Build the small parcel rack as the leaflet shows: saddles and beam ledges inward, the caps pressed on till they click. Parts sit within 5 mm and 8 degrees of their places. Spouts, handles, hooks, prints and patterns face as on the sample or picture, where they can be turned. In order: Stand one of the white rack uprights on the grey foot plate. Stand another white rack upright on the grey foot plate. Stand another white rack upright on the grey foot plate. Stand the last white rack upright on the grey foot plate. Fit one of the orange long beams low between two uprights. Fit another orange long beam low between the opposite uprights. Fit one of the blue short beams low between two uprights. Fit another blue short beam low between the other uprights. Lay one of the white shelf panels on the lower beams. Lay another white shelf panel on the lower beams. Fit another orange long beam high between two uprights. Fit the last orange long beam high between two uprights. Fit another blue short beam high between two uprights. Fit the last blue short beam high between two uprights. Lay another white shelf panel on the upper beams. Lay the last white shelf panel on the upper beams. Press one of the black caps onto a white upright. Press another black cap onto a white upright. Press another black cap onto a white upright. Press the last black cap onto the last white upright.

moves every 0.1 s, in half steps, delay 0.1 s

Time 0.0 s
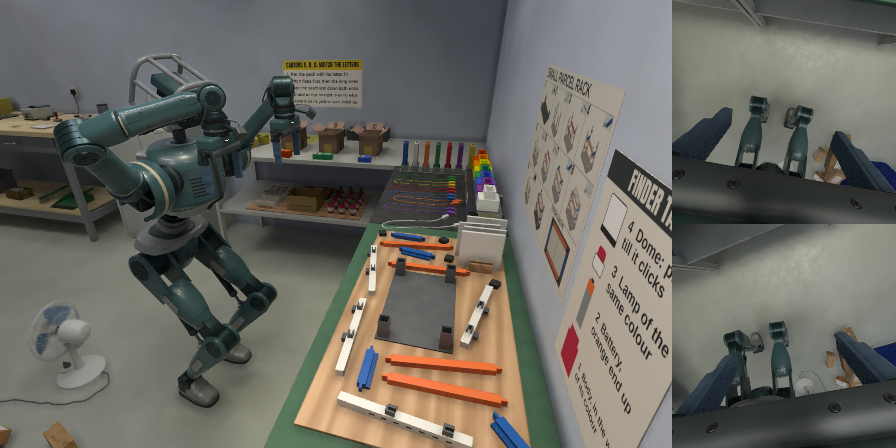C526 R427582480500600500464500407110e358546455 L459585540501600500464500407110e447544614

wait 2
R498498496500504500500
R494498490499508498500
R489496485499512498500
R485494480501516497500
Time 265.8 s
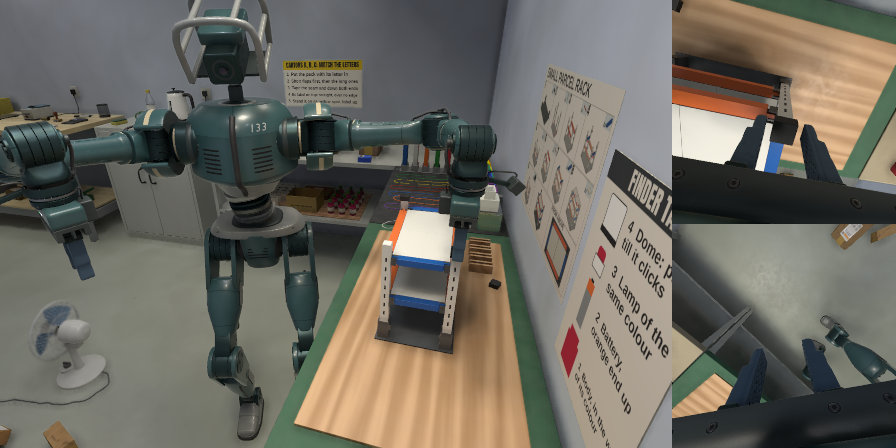C526 R388585384501600500430500571041e337549434 L558594408501600499470499405039e563551483

L514468507500494500500
L529464518500488500500
L548480537500480500500
L560506551500472500500
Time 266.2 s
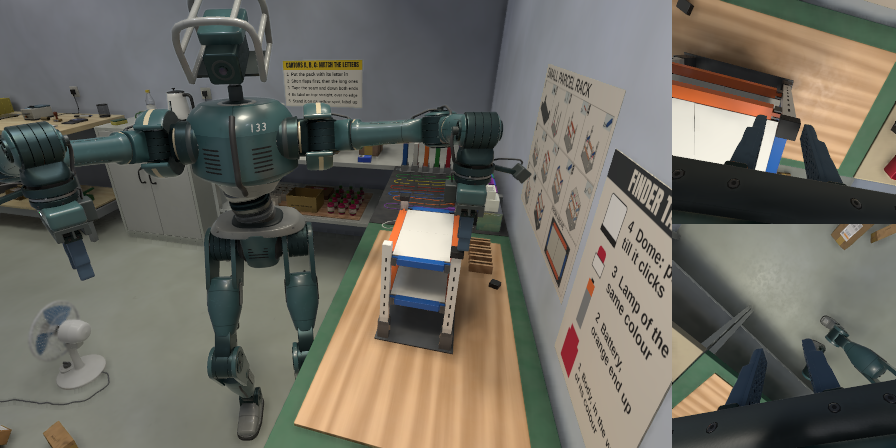C526 R388585384501600500430500571041e337549434 L562588411501600499476499403039e564551486

L563536563500466500500
L558556567500464500500
L555564570500464500500
L553566571500464500500
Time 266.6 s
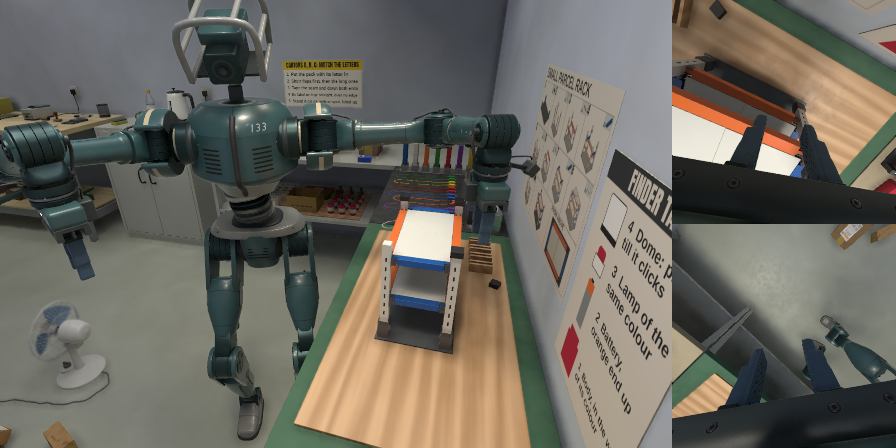C526 R388585384501600500430500571041e337550434 L574594423500600499499499400039e567555497

L551566572500464500500
L552568574500464500500
L551566572500464500500
L553566571500464500500
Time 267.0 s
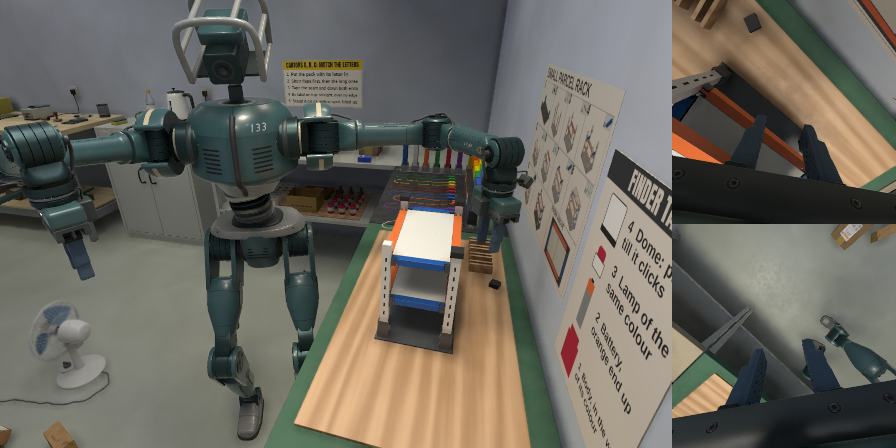C526 R388585384501600500430500571041e337550434 L587611441500600499529499404039e568560516

L553566571500464500500
L551566572500464500500
L547570565500464500500
L543574556500464500500
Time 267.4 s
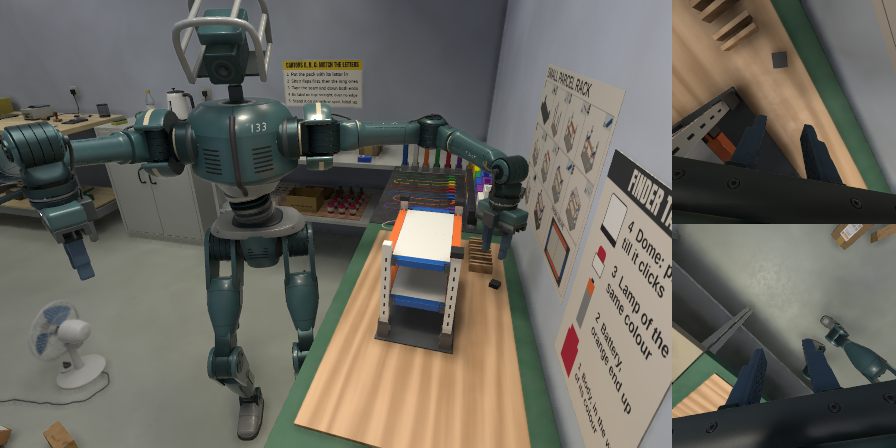C526 R388585384501600500430500571041e337550434 L598624454500600499552499414039e567561524

L535576544500466500500
L526576532500468500500
L517562519500478500500
L510542509500488500500
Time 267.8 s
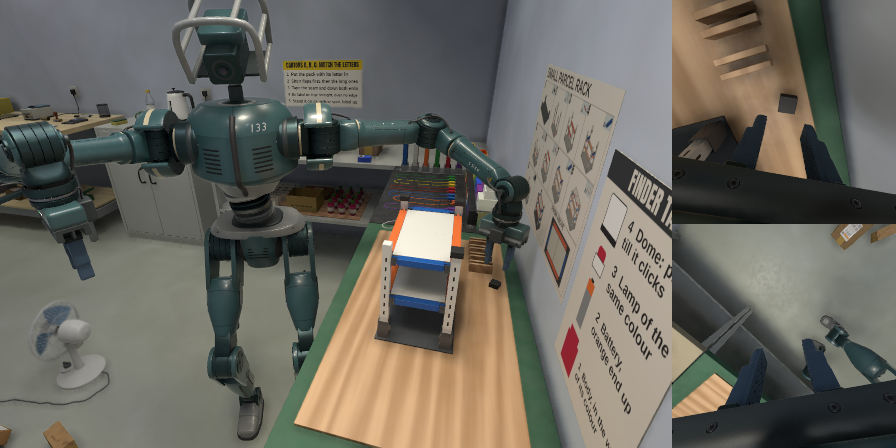C526 R388585384501600500430500571041e337550434 L606643465500600499574500432039e567561524

L503524503
L500514500
hold
hold
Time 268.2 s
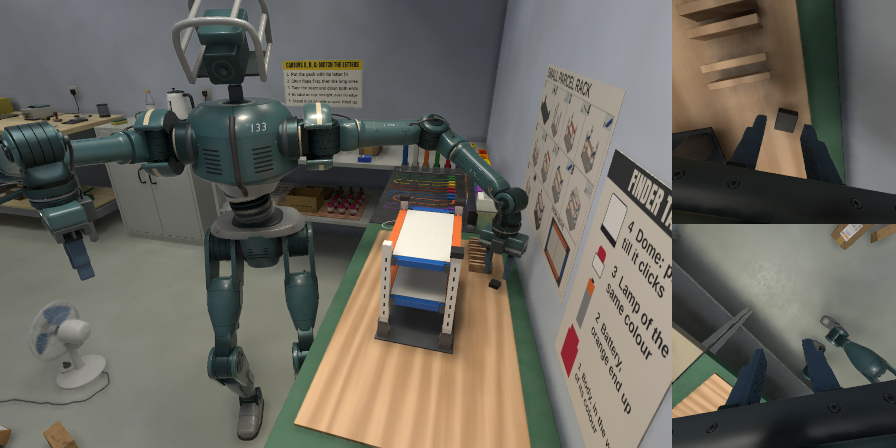C526 R388585384501600500430500571041e337549434 L607648466500600499576500435039e567561522

hold
hold
L499504498
L500512496
L501522493501500497500
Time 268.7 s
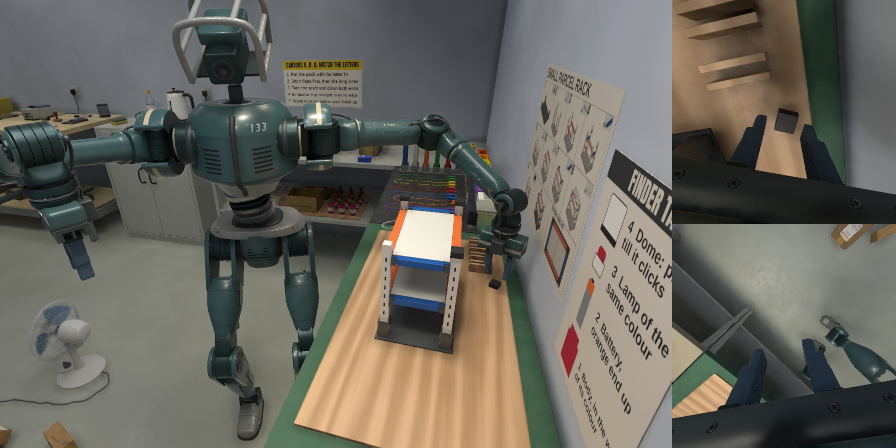C526 R388585384501600500430500571041e337550434 L607649465500600499576500435039e567561521

L499528492501502497500
L498528496
L502524499
L502516499
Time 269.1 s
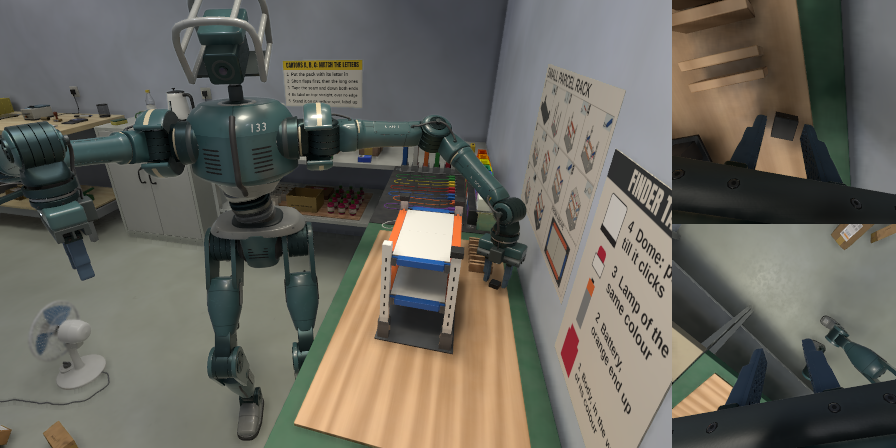C526 R388585384501600500430500571041e337549434 L607655464501600500575499434039e568562517

L499506498
L500502500
hold
hold
L500500500500500500461
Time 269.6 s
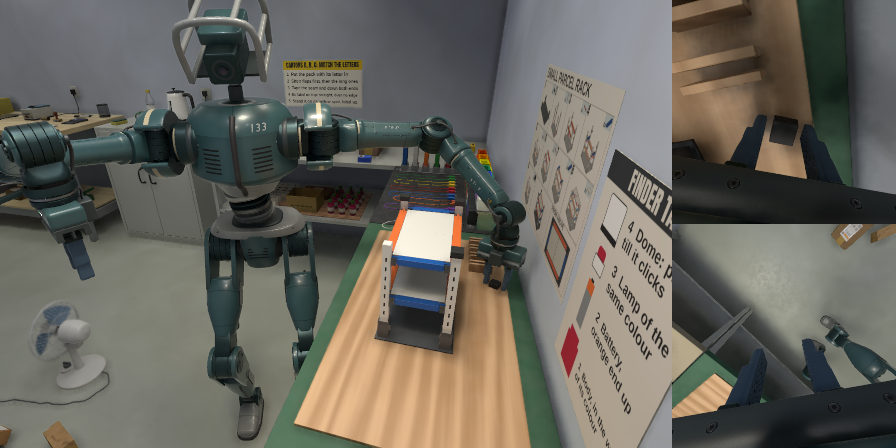C526 R388585384501600500430500571041e337550434 L607656464501600500575499434039e568562516

hold
hold
hold
hold
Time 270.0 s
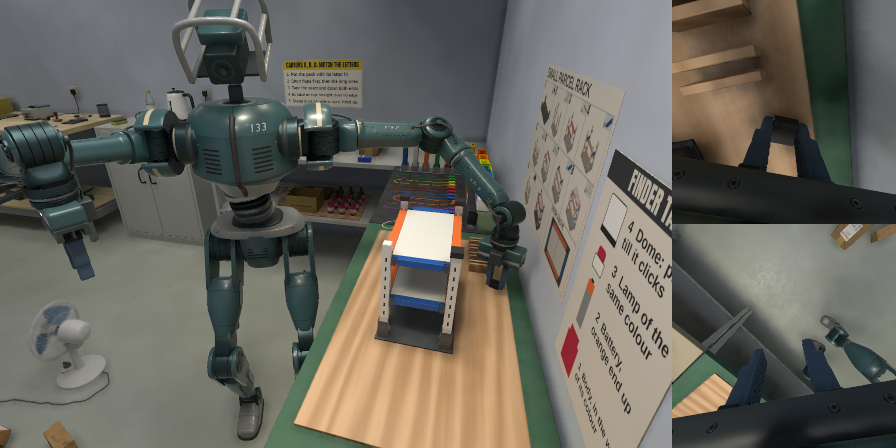C526 R388585384501600500430500571041e337550434 L607656464501600500575499434024e568562516

L500498500
L500494500
L500488500
L500480500
L500474500
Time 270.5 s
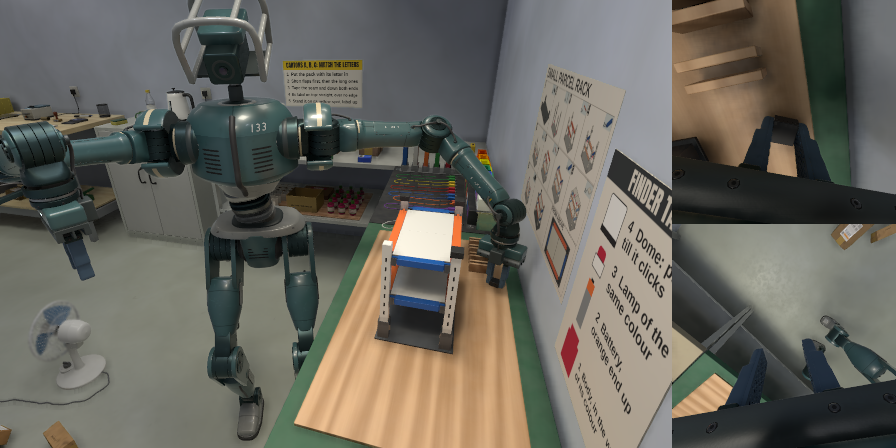C526 R388585384501600500430500571041e337550434 L607654464501600500575499434024e568562517

L498474501
L499478498
Re498500501 L500486500e498506510
hold
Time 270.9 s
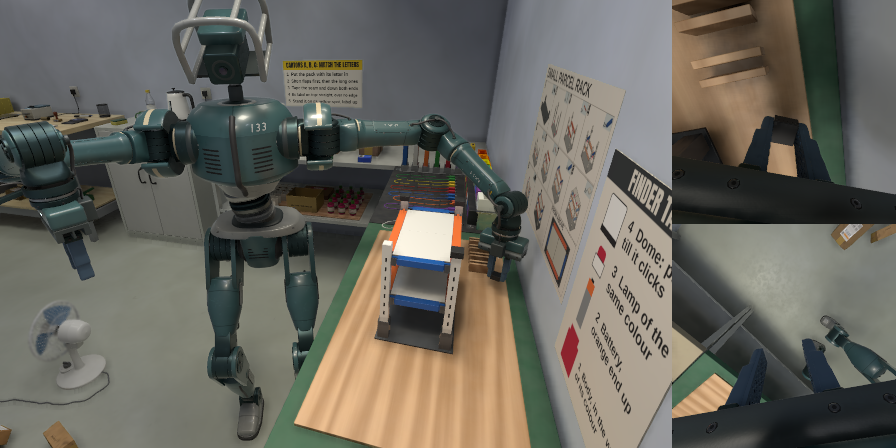C526 R388585384501600500430500571041e337550434 L607648464501600500575499434024e567561520

hold
hold
L500500500
L499498498
L495488493500502500500
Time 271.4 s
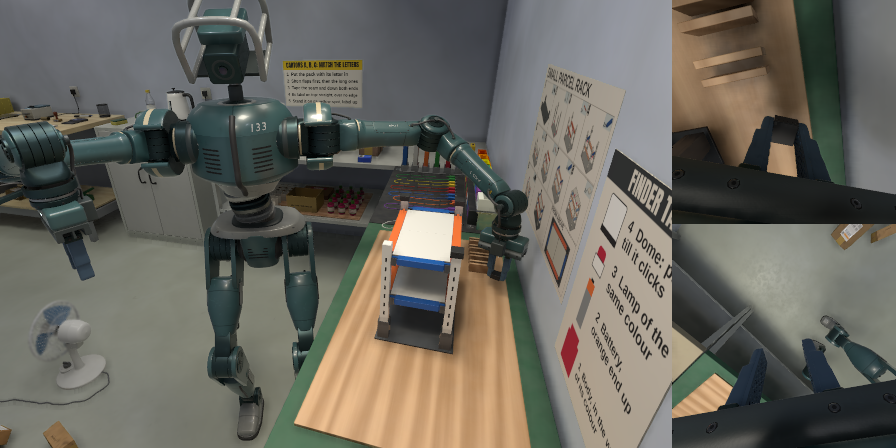C526 R388585384501600500430500571041e337549434 L607648464501600500575499434024e567562521

L489476485500506500500
L480456472500514500500
L469438461500520500500
L463424453500522500500
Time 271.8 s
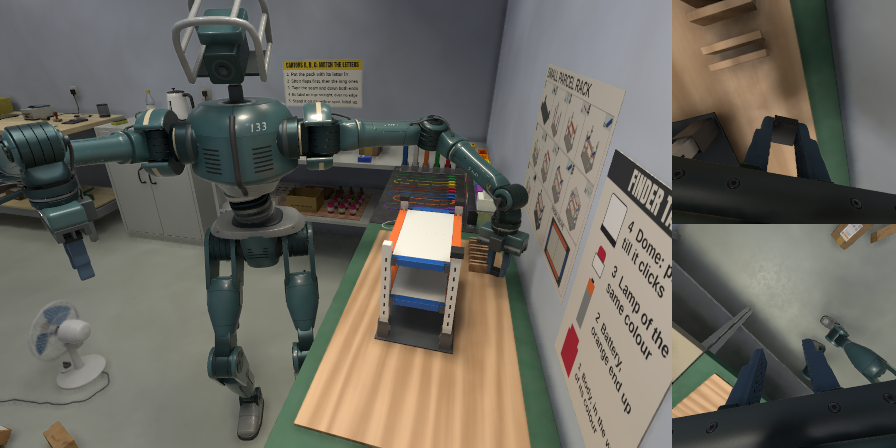C526 R388585384500600500430500571041e337549434 L602639458501600499568499427024e567561522

L462422451501522502500
L461420449501524502500
L462420451500524500500
L461418449500524500500
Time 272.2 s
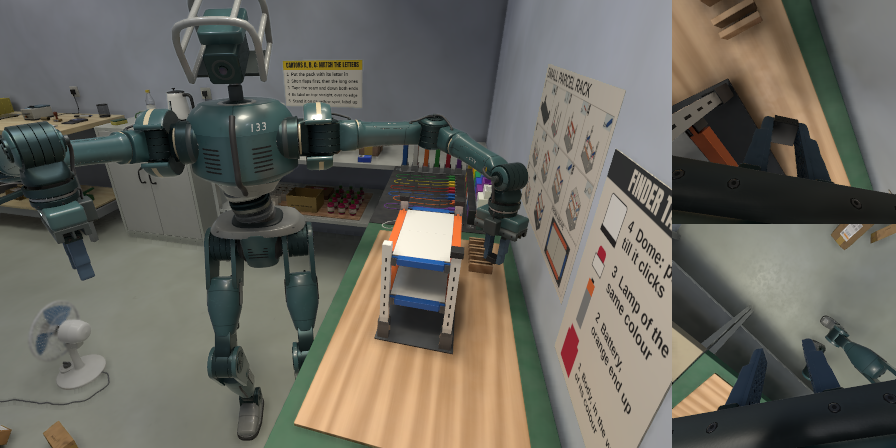C526 R388585384500600500430500571041e337549434 L594621447501600499554499416024e568561519

L461422449500522500500
L460424450500524500500
L454428452501524502500
L440436455501524502500
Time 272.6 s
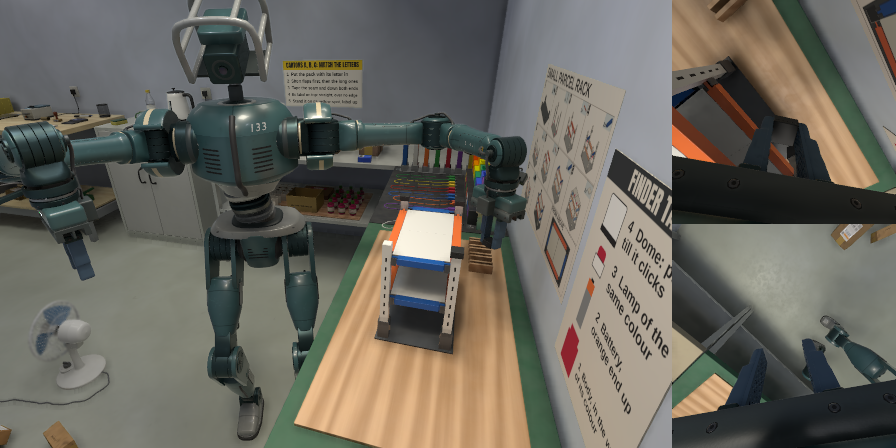C526 R388585384500600500430500571041e337549434 L584604437500600499538499408024e568559510

L429448460500526500500
L419456462500528500500
L414462464500528500500e495482463
L412466465500526500500e494478464
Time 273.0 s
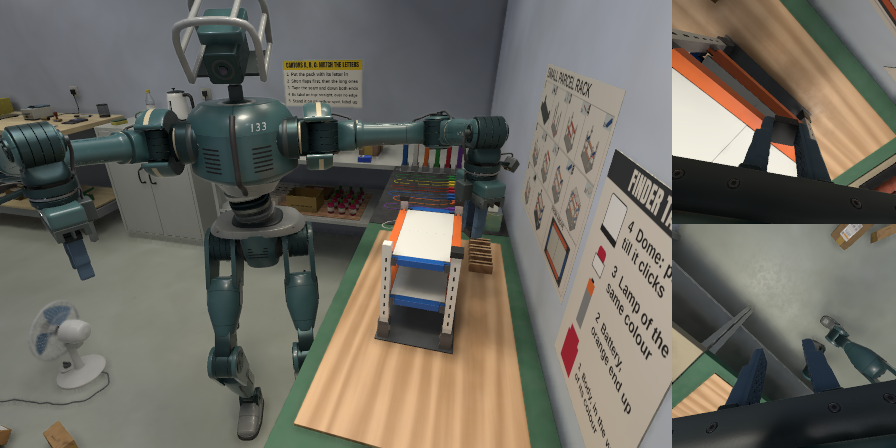C526 R388585384500600500430500571041e337549434 L567593428501600499518499402024e568556502

L410468466499528503500
L408474471499530503500
L404484477500530500500
L401490481500532500500
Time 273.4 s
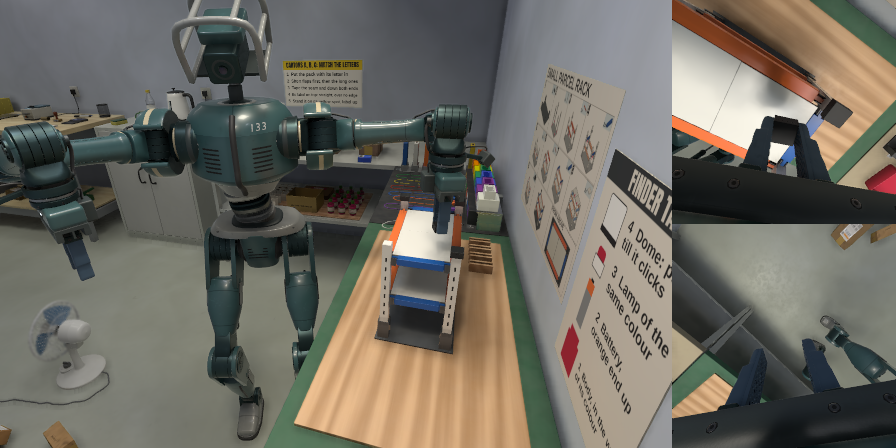C526 R388585384500600500430500571041e337549434 L546588422500600499496499400024e566552493

L402494484501532502500
L412498487501528502500
L426504488500524500500e488486466
L451510492500516500500
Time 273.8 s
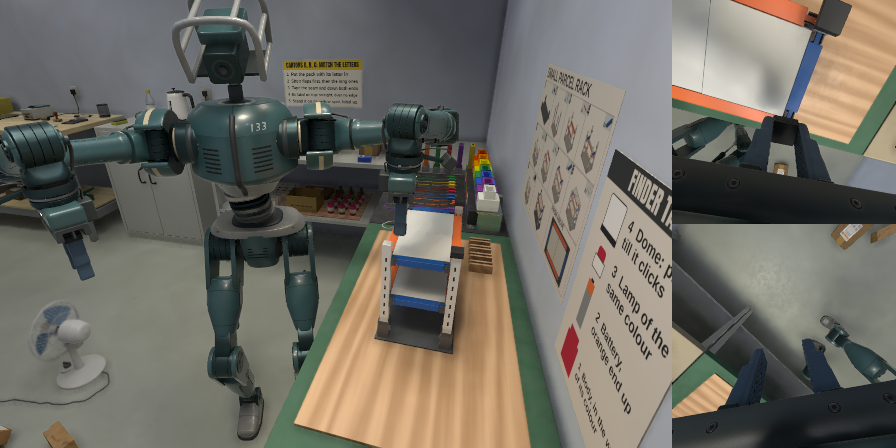C526 R388585384500600500430500571041e337549434 L527587419500600499475499403024e563549484

L477514497500508500500
L493514499
L500510500
hold
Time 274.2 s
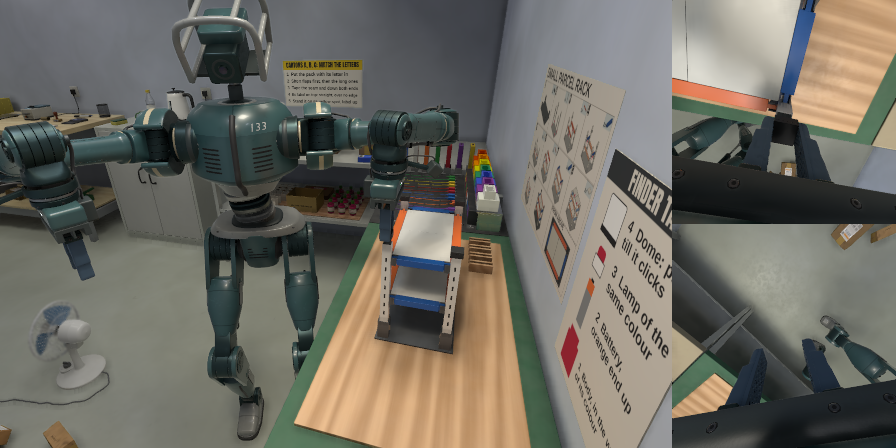C526 R388585384500600500430500571041e337549434 L523590419500600499471499404024e563549482

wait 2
L500502500
L502506499
L503510501
L503512501
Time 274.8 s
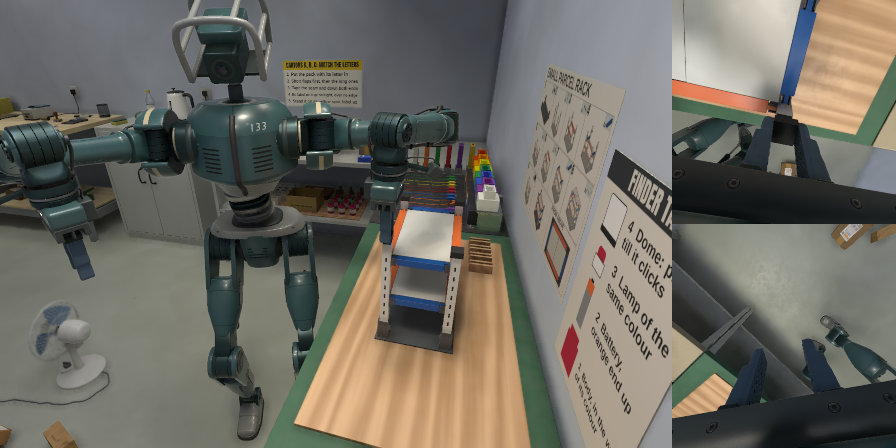C526 R388585384501600500430500571041e337549434 L524591419500600499471499404024e563550482

L502512499
L502512499
L500512500
L500510500
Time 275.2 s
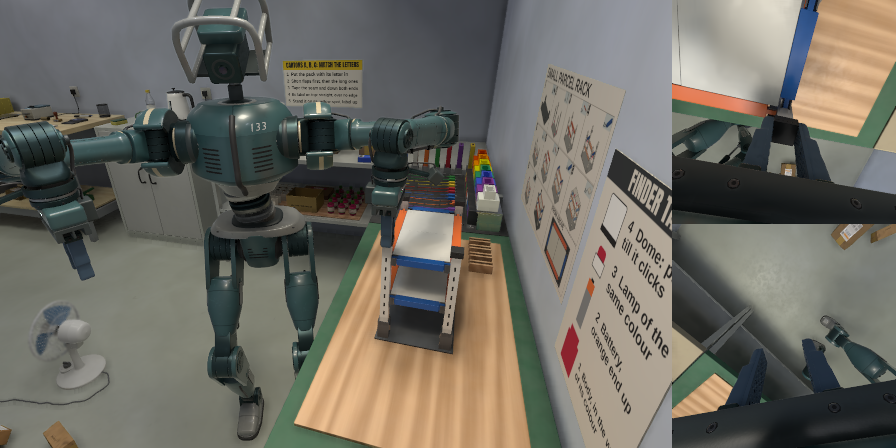C526 R388585384501600500430500571041e337549434 L524593419500600499471499404024e563550483

L500506500
L500504500
hold
L500502500
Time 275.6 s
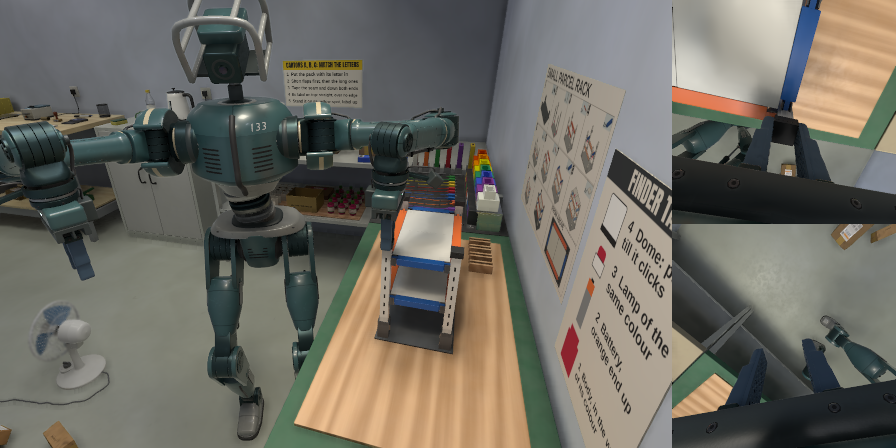C526 R388585384501600500430500571041e337549434 L524595419500600499471499404024e563551483

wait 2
L500504500
L500508500
L500516500
L502522499500502500500
L503530501
L502536499
L502540499
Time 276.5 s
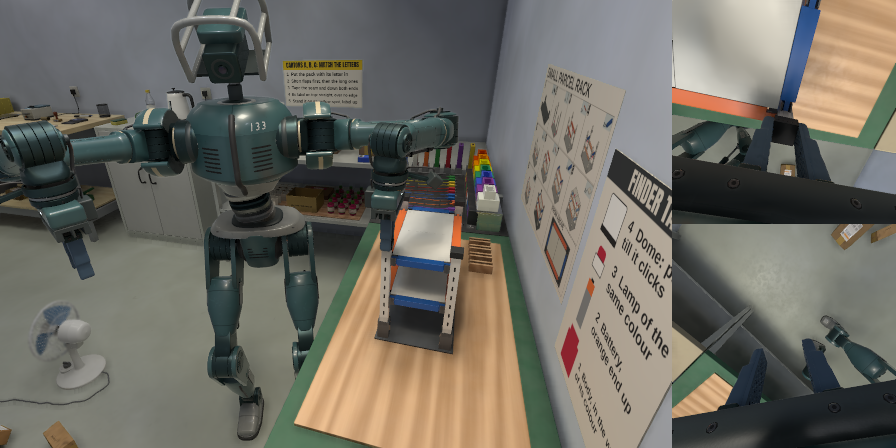C526 R388585384501600500430501571041e337549434 L524595419500600498471498404024e563551483

L502542499
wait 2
L504538500
L504532500
L502520499
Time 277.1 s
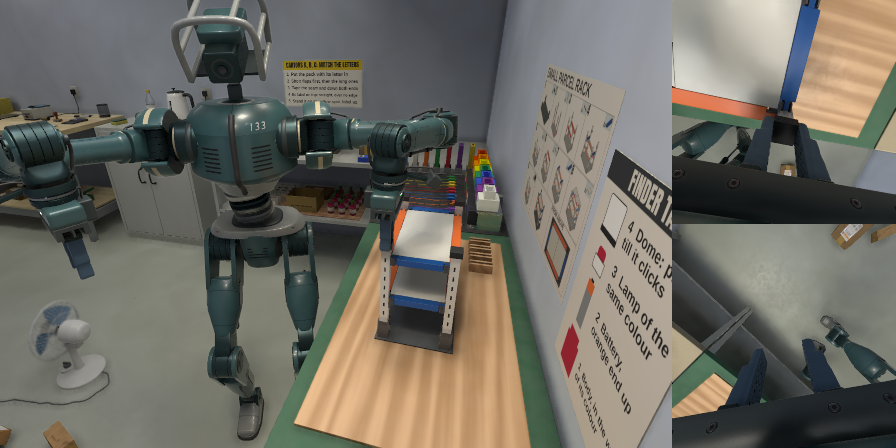C526 R388585384501600500430501571041e337549435 L524595419500600498471498404024e563551483

L502508499
L502502499
L502498499
L500496500
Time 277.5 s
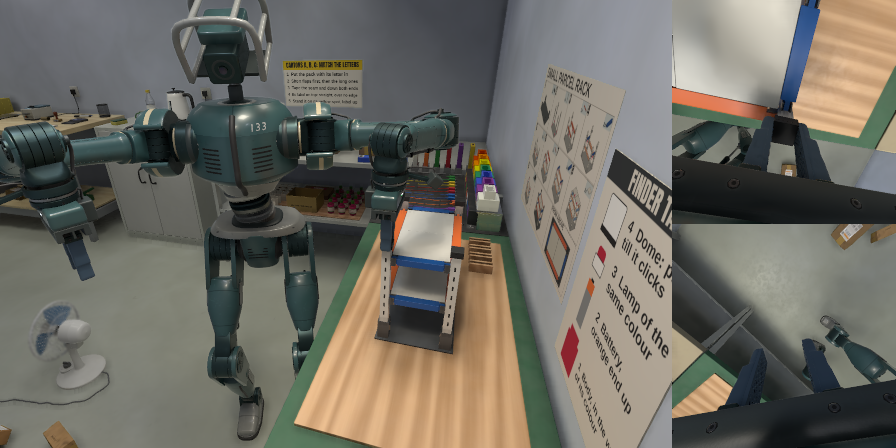C526 R388585384500600500430500571041e337549434 L524595418500600499470499404024e563551483

hold
hold
L500496500500500500515
hold
hold
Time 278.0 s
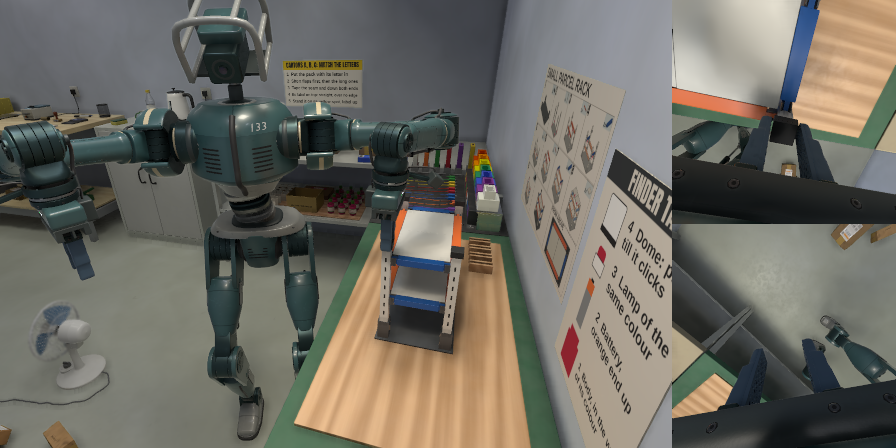C526 R388585384501600500430500571041e337549434 L524595419500600499471499404033e563551483

hold
hold
hold
L500492500
L499480503
